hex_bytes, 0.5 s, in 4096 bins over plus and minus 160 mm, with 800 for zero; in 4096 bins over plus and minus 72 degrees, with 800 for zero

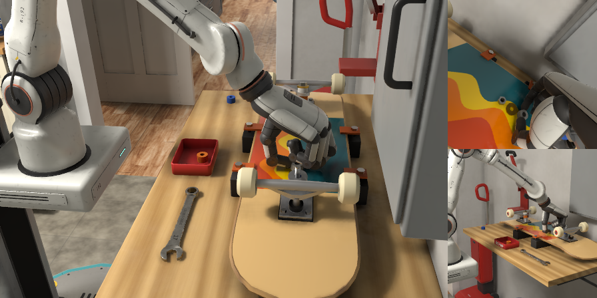R 126 518 808, 0 100 1, 98 0 -17, 7, tips 24 45 154, 25 85 156, 9 62 101, -14 57 91, -30 56 82. Base. Camera 573, -2 50 87, 100 4 0

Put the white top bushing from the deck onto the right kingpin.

7887FC4BA7FC81D800FFF80C8118008047E38038028027AA80380D7AD7FD8187BA800800800
